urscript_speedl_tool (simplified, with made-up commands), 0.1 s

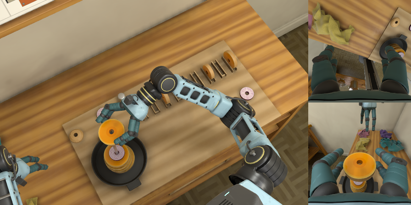R -148 1094 370, -72 34 -60, -64 1 77, 71, tips 19 -44 131, 19 44 131, -19 46 131, -19 -46 131. L -400 1115 223, 0 100 0, 62 0 78, 112, tips 19 66 131, 19 -66 131, -19 -66 131, -19 66 131. Base. Camera 1408, -2 92 39, 100 2 0

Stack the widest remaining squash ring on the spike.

right: speedl(in_tool([-0.014, -0.019, 0.018, -0.01, 0.17, 0.02]), a=5)
right: rq_move(91)
right: set_thumb([0.000, 0.000, 0.000])
right: set_index([0.000, 0.000, 0.000])
right: set_middle([0.000, 0.000, 0.000])
right: set_ring([0.000, 0.000, 0.000])
left: speedl(in_tool([0.000, 0.000, 0.000, 0.00, 0.00, 0.00]), a=5)
left: rq_move(0)
left: set_thumb([0.000, 0.000, 0.000])
left: set_index([0.000, 0.000, 0.000])
left: set_middle([0.000, 0.000, 0.000])
left: set_ring([0.000, 0.000, 0.000])
set_base([0.000, 0.000, 0.00])
